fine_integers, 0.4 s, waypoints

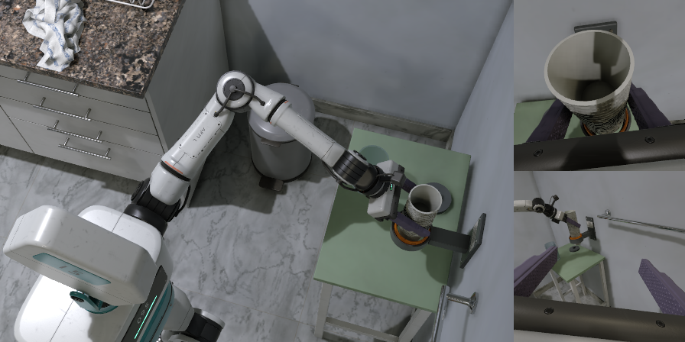R 359 -217 442, 54 81 -21, 76 -58 -28, 128. L 624 482 274, 73 13 -67, 17 -99 0, 71. Base. Camera 563 -213 1782, -21 39 -90, 91 40 -4
35933,-21737,44248,-18752,-6801,-12974,12800,62420,48175,27425,-27964,-2315,-12487,7144,0,0,0

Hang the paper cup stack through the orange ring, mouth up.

35903,-21755,44248,-18745,-6801,-12978,12800,62308,48179,23577,-27996,-2336,-12462,6956,14,3,-3
